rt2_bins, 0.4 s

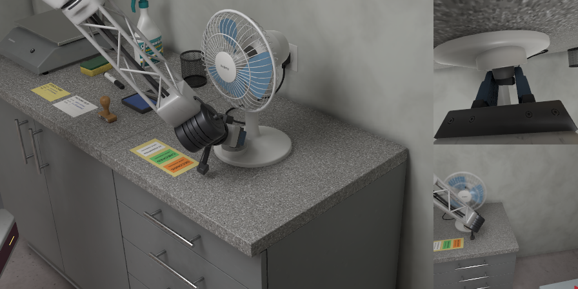R 807 188 62, 40 74 -54, -88 47 0, 31. Camera 906 -1466 987, -8 86 -50, 100 6 -5

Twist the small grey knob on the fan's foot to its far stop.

0 129 128 129 129 127 58 255
